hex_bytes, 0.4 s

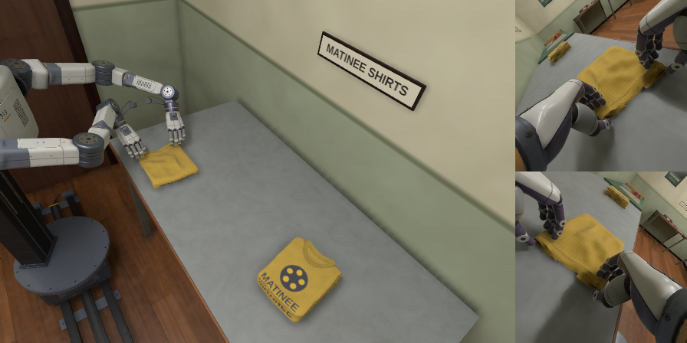R -458 992 1069, 15 99 1, 71 -10 -70, 29, tips 15 27 124, 21 69 125, 4 73 125, -12 71 121, -28 73 110. L -330 991 1156, -6 99 -16, -37 13 92, 31, tips 15 -25 124, 21 -69 125, 4 -71 125, -12 -71 122, -27 -73 110. Base. Camera 1026, 6 71 70, 100 -8 0

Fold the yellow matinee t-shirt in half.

7EF7FF8857D28057FDB3C8047F08048008008008007E88028017C27FD7FF7C68007ED8038898497EC80CB048037D47F98008127FA80080F8008018457FF7FF83C800800800800
